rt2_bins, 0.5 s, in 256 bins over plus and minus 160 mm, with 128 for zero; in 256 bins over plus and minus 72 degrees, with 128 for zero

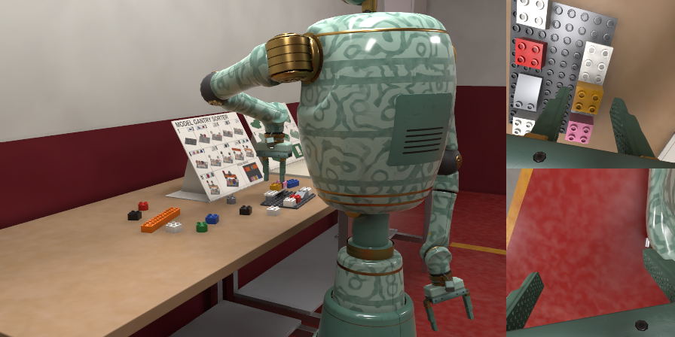R -33 -310 538, -26 -14 -96, 30 93 -21, 110. L 437 39 935, 0 0 -100, 80 60 0, 45. Base. Camera -1037 936 1301, 86 -48 -19, -49 -87 -1

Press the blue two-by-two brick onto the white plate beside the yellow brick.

0 128 128 128 128 128 128 0 92 205 127 128 128 135 150 128 128 128
